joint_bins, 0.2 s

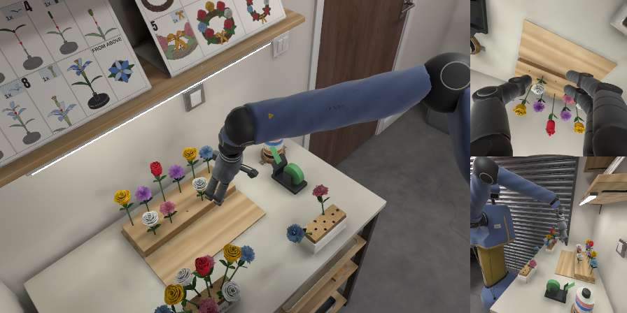R joints 125 9 -119 87 -62 21 48, 886 70 237, 27 5 -96, -51 86 -9, 62, tips 0 -43 177, 15 42 178, -15 42 178. Torso joints 615. Base. Camera 176 380 1156, 62 -31 -72, -50 -86 -6

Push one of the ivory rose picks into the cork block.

116 125 128 105 136 130 134 105 128 128 128 128 128 128 128 128 128 128 128 128 128
